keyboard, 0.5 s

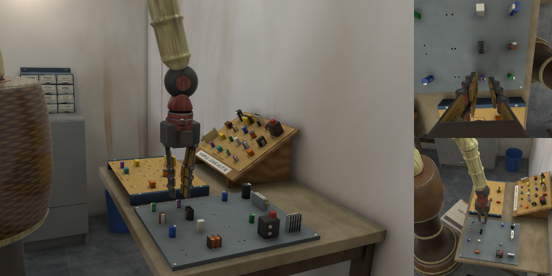R -59 361 939, 0 100 0, -91 0 -42, 23. Camera 412, 1 23 97, 100 -4 0

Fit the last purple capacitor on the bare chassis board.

> f21 s1 x23
